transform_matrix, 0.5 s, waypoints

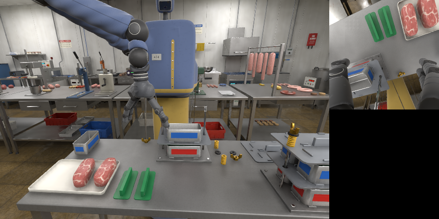R 615 -22 213, 1 4 -100, -33 -94 -4, 152, tips 0 -102 171, 15 100 172, -15 101 172. Base. Camera 1257 167 485, -94 -15 -31, -15 99 -2
matrix: 0.944 -0.330 0.009 0.615 -0.330 -0.943 0.038 -0.022 -0.004 -0.039 -0.999 0.213; gripper: 0.152; thumb: 0.000 -0.102 0.171; index: 0.015 0.100 0.172; middle: -0.015 0.101 0.172
base: 0.000 0.000 0.000

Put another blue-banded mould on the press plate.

matrix: 0.597 -0.802 0.017 0.564 -0.802 -0.597 0.008 -0.192 0.004 -0.018 -1.000 0.163; thumb: 0.000 -0.101 0.171
